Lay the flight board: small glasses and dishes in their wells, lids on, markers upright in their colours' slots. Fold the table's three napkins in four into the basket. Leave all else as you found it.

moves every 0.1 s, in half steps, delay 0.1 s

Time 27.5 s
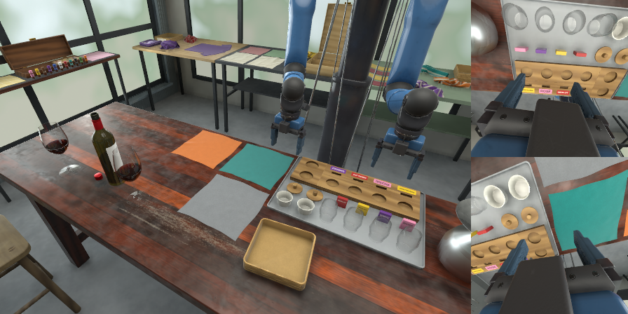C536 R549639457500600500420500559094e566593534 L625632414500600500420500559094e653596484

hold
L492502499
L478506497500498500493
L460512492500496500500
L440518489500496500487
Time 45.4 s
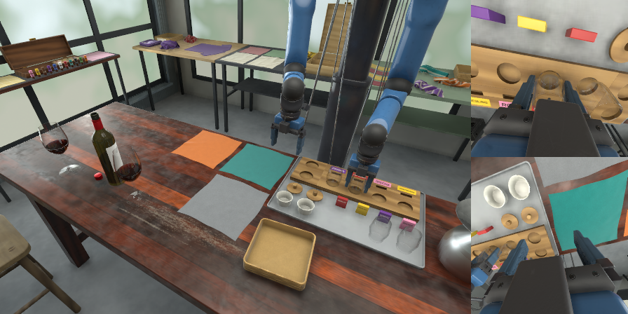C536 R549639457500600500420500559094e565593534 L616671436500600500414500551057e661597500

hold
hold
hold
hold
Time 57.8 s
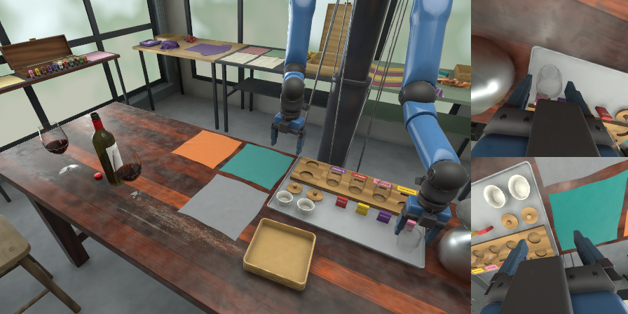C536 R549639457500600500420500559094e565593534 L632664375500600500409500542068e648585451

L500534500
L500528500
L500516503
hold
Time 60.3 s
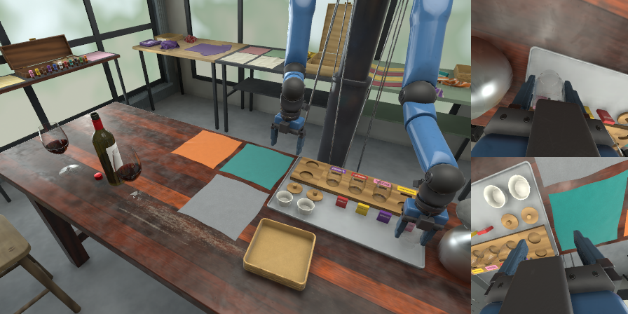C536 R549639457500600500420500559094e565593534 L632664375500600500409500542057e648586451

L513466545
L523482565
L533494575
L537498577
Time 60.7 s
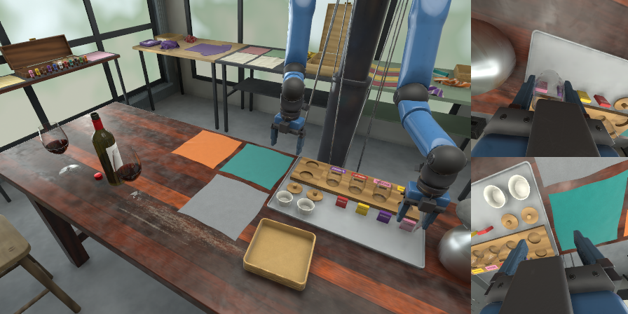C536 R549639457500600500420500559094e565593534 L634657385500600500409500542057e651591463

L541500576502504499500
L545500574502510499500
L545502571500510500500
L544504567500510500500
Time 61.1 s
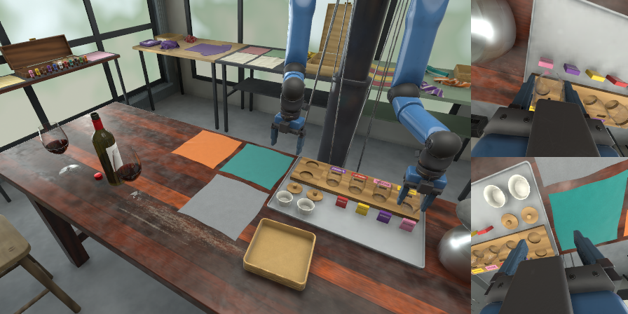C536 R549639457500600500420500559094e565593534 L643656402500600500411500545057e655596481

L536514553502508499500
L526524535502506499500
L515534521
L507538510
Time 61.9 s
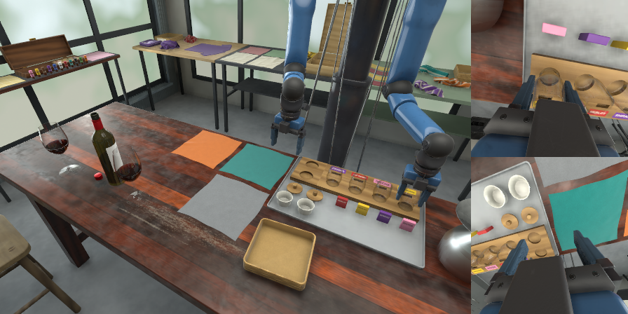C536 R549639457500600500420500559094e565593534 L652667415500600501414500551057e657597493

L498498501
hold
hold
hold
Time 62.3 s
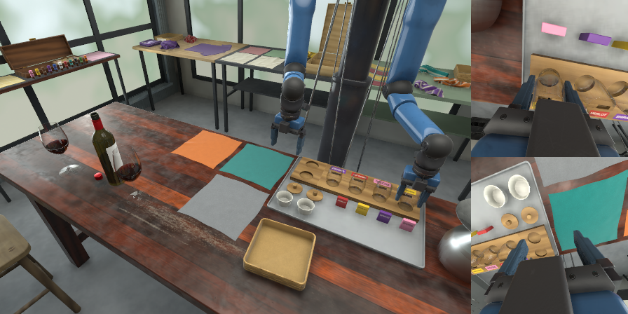C536 R549639457500600500420500559094e566593534 L652668415500600500414500551057e657597493

L500502500
L500504500
L500504500
L500506500
L500506500
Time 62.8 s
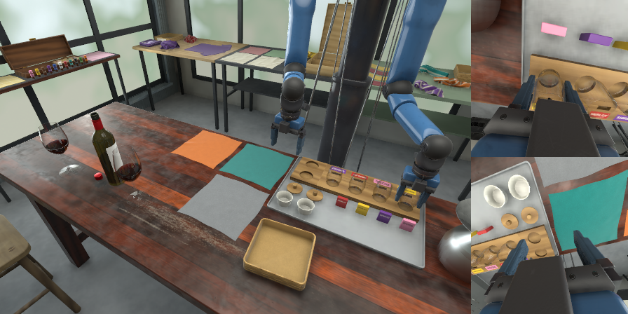C536 R549639457500600500420500559094e565593534 L652669415500600500414500551057e657597493

L500506500
L500506500
L500506500
L500504500
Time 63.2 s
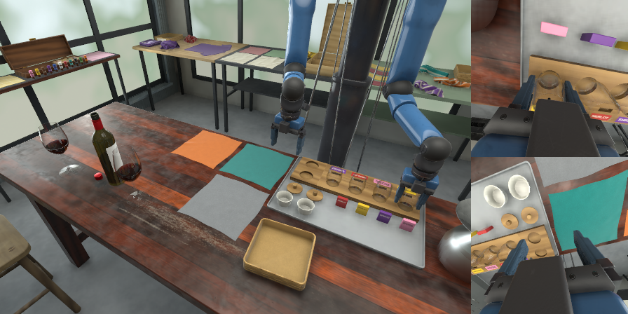C536 R549639457500600500420500559094e565593534 L652670415500600501414500551057e657597493

L500498500
hold
hold
hold
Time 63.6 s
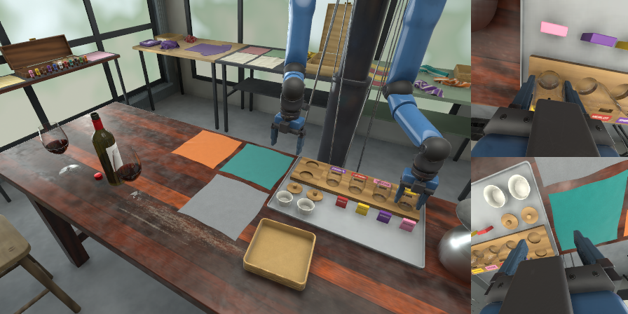C536 R549639457500600500420500559094e566593534 L652671415500600500414500551057e657597493

hold
hold
L501500502500500500511
hold
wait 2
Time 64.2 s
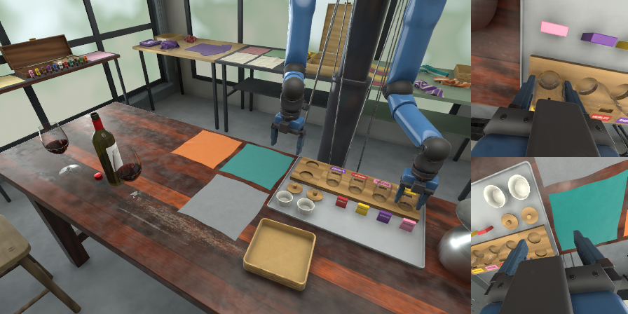C536 R549639457500600500420500559094e565593534 L652671415500600500414500551057e657597493

hold
hold
hold
hold
R494500505 L500486500
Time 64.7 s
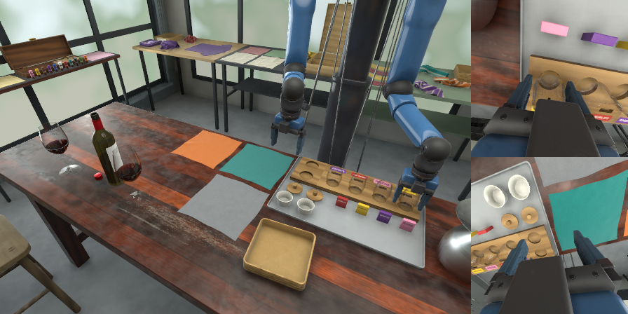C536 R549639457500600500420500559094e565593534 L652671415500600501414500551068e657597493

R490500510 L500470500
R482500516 L500454500
R475498521 L500442500
R469498525 L498436501
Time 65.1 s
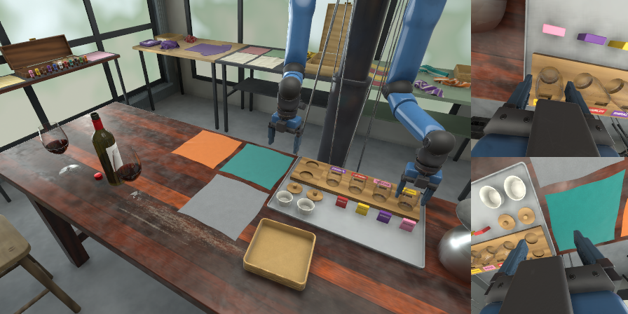C536 R546639459500600500420500559094e565594535 L652663414500600500414500551068e657597494

R464500529 L493436500500500500500
R462500533 L473446500
R461500534 L450460500
R459500535 L430480502500500500500
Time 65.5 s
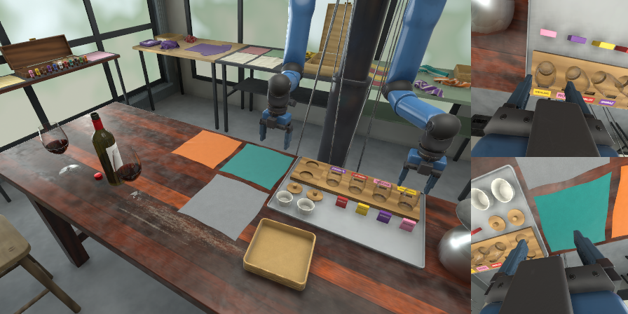C536 R538639466500600500420500559094e564595539 L648650415500600500414500551068e657597494

R456500535 L417496502
R456500535 L411502501
R458500534 L411502501
R458500534 L411502501
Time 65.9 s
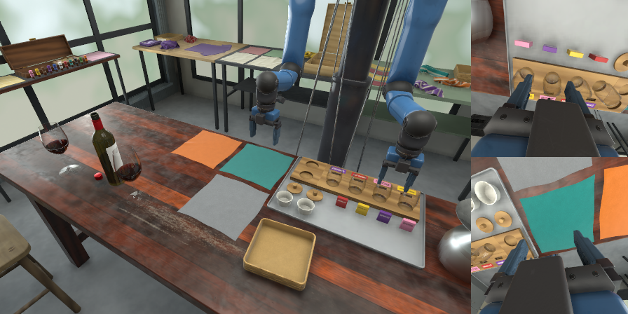C536 R529639474500600500420500559094e563595544 L630649415501600500414501551068e656597491

R458500534 L411502501
R459500535 L411502501
R459500535 L411502501
R459500532 L411502501
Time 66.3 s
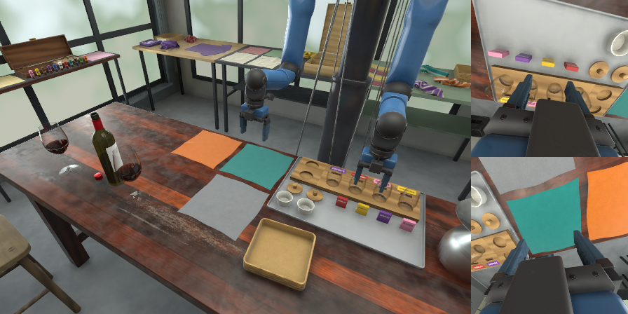C536 R519639481500600500420500559094e563596546 L610649415501600500414501551068e651596484

R463498530 L411502501
R467498527 L411502501
R474500522 L413502500
R480500517 L413500500
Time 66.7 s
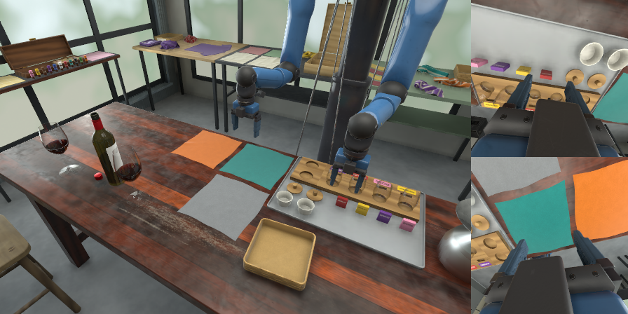C536 R511639487500600500420500559094e562596548 L590650415501600500414501551068e643594477

R486500511 L414500501
L417500502
R498500501 L422500503
L438500501
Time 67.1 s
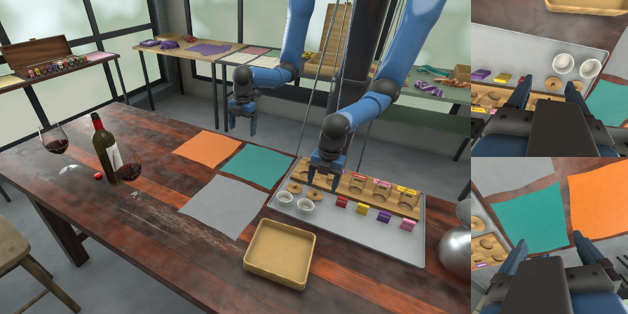C536 R509639489500600500420500559094e561596548 L571651415501600500414501551068e631590470

R501498502 L460500500
L480500500
hold
hold
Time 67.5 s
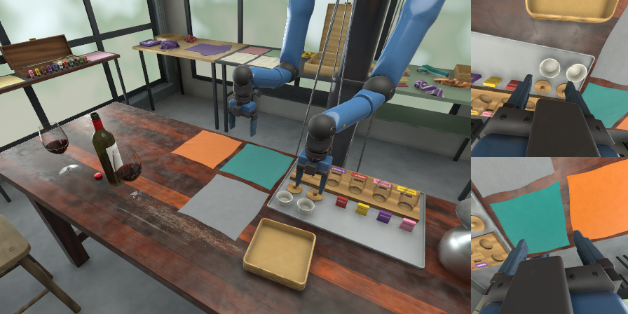C536 R509639490500600500420500559094e561596548 L564651415501600500414500551068e624586467

hold
hold
R500506500 L500504500
R500518500e500518500 L500518500e500518500
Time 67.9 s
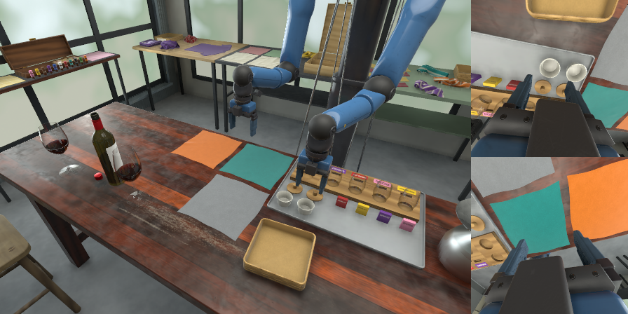C536 R509639490500600500420500559094e561596548 L564651415500600500414500551068e624586467

R500532500e500536500 L500534500e500536500
R500542500e500544500 L500542500e500544500
R500544500e500542500 L500542500e500542500
R500538500e500540500 L500538500e500540500
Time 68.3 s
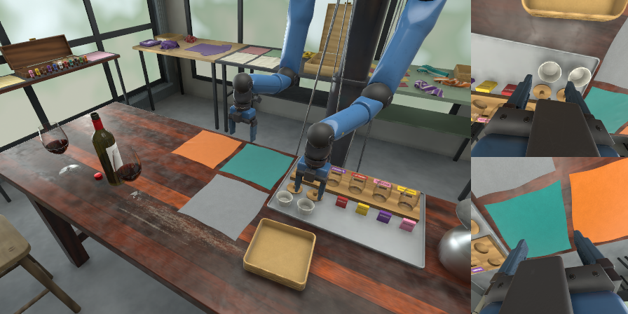C536 R509647490500600500420500559094e561602548 L564659415500600500414500551068e624592467

R500524500e499530498 L500524500e500532500
L500508500
hold
hold
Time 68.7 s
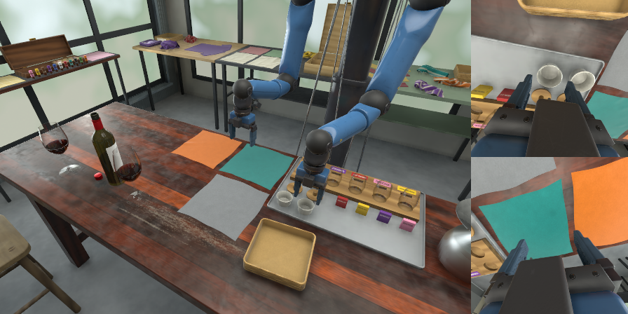C536 R509651489500600500420500559094e561609548 L564663415500600500414500551068e624599467

hold
hold
L500512500
L500526500
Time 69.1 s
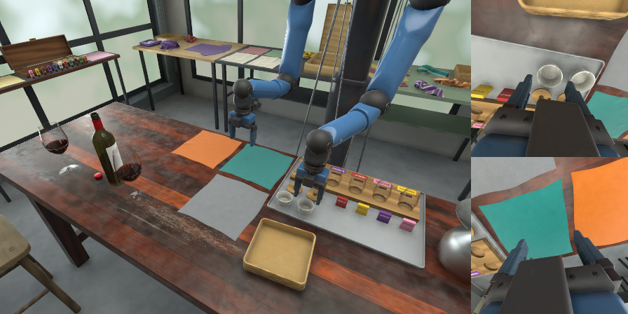C536 R509651489500600500420500559094e561608548 L564664415500600500414500551068e624599467

L500534500
L500538500
L501536502
L501528502
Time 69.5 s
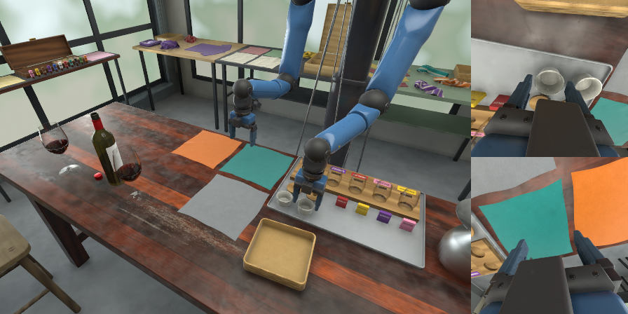C536 R509651490500600500420500559094e561608548 L564671415500600500414500551068e624598466

L501514502
L500504500
hold
L500498500500500500495
hold
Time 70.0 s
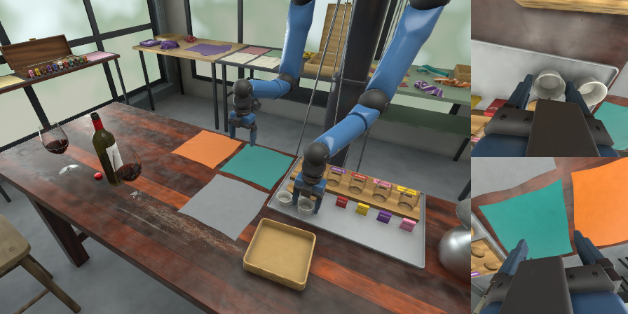C536 R509651490500600500420500559094e561608548 L564674415500600500414500551068e623598466

hold
hold
hold
L501500502500500500495
hold
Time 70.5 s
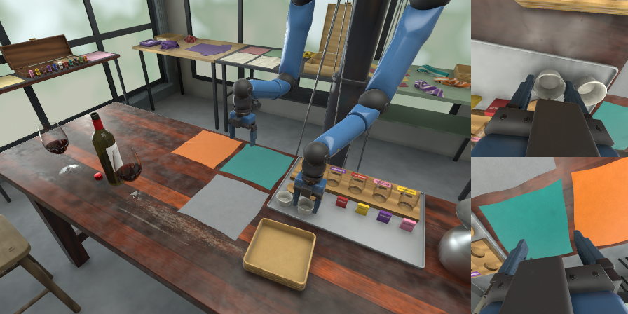C536 R509651489500600500420500559094e561608548 L564674415500600500414500551063e623598466

L500500500500500500495
hold
L500500500500500500495
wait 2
L500488500
L500474500
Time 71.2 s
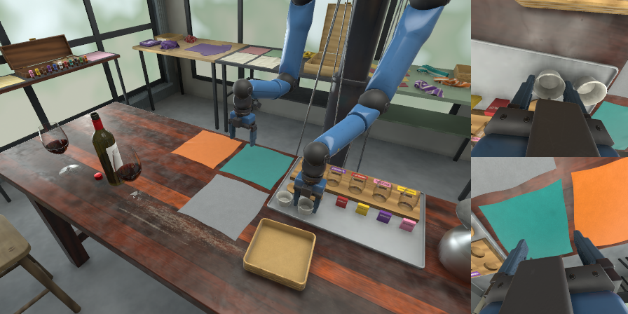C536 R509651489500600500420500559094e561608548 L564674415500600500414500551059e623598466

L501460502
L503450508
L507452522
L512462541
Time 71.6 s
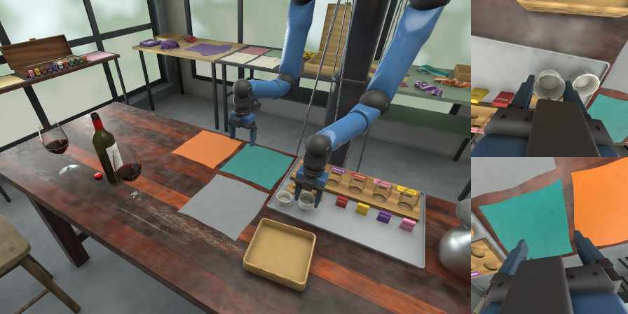C536 R509651489500600500420500559094e561608548 L564666416500600500414500551059e625599467

L519480560
L526494575
L529500580
L529500580
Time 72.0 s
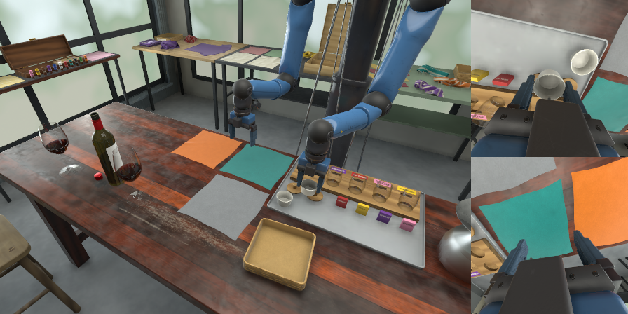C536 R509651489500600500420500559094e561608548 L568661428500600500414500551059e632604476

L529500583
L528500581
L528500581
L528500581
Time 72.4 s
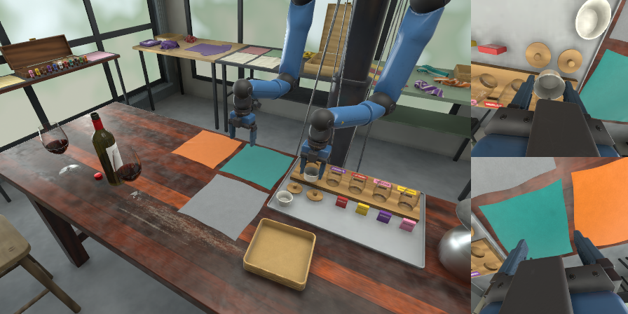C536 R509651490500600500420500559094e561608548 L574661446500600500414500551059e643608486

L528500581
L528502581
L526504575
L523508568
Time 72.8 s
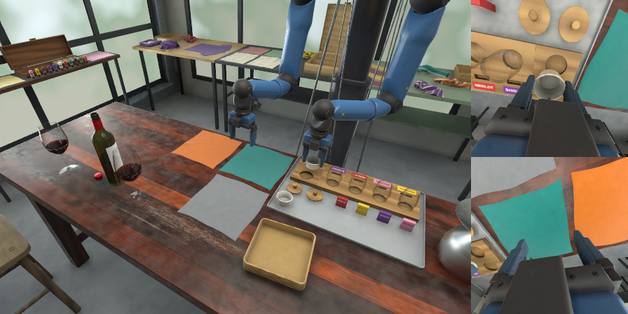C536 R509651490500600500420500559094e561608548 L580661465500600499414500551059e654609493

L517520550
L510530530
L505532514
L502528506
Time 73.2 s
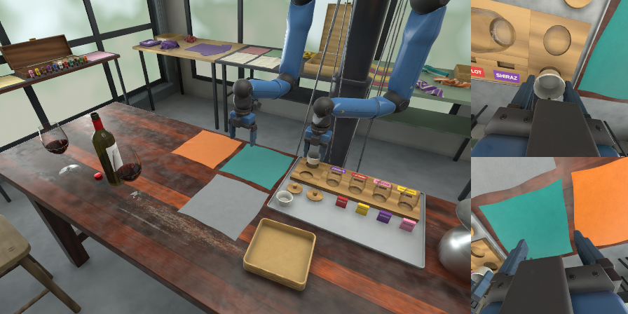C536 R509651490500600500420500559094e561608548 L584665476500600500414501551059e661609496

L501514502
L500504500
hold
hold
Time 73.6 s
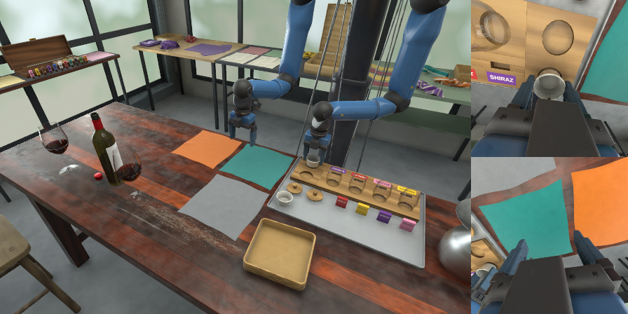C536 R509651489500600500420500559094e561608548 L584669477500600500414500551059e662609496

hold
L500502500
L500506500
L500508500
L500506500
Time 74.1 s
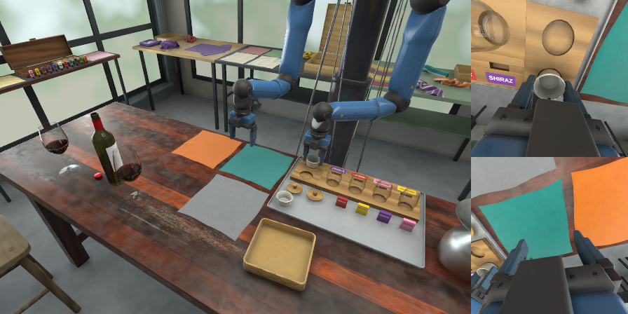C536 R509651489500600500420500559094e561608548 L584670476500600500414500551059e662609496

L500506500
L500508500
L500508500
L500506500
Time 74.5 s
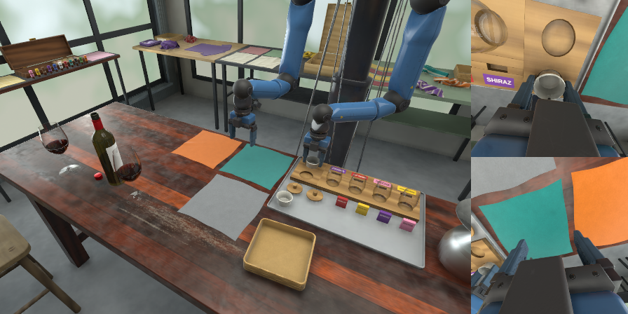C536 R509651490500600500420500559094e561608548 L584672476500600500414500551059e661609496

L500506500
L500500500
hold
hold
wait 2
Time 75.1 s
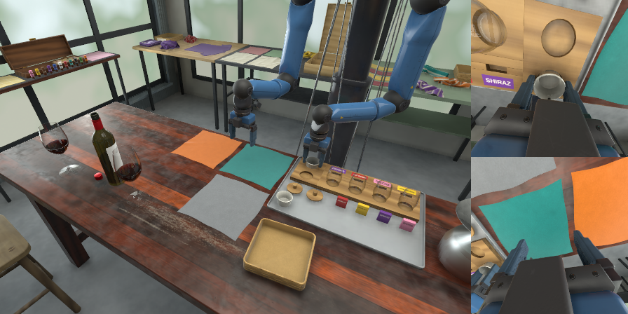C536 R509651490500600500420500559094e561608548 L584672476500600500414500551059e661609496

hold
L500500500500500500512
hold
hold
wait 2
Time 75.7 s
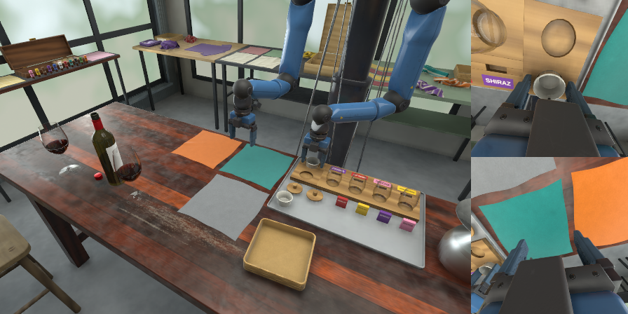C536 R509651489500600500420500559094e561608548 L584672476500600500414500551071e661609496

hold
L501486502
L500472500
L495460494
L487454482
